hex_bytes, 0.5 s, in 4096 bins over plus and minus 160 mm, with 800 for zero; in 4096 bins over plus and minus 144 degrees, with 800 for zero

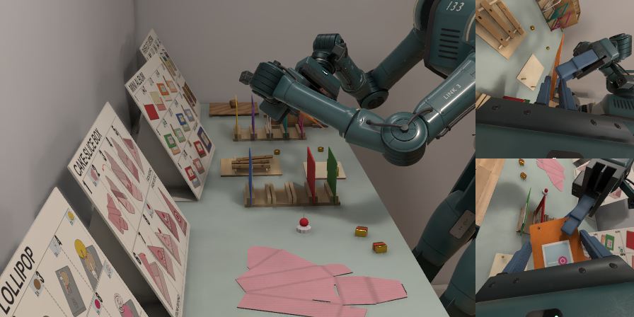R 152 423 1787, -32 59 -74, -74 -64 -19, 93. L 130 411 1759, 36 46 81, 62 -77 17, 16. Base. Camera 597, 0 29 96, 100 2 0

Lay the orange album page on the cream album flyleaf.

7E57E27FB8077FC80E2E97837ED51E816800825C37800800800
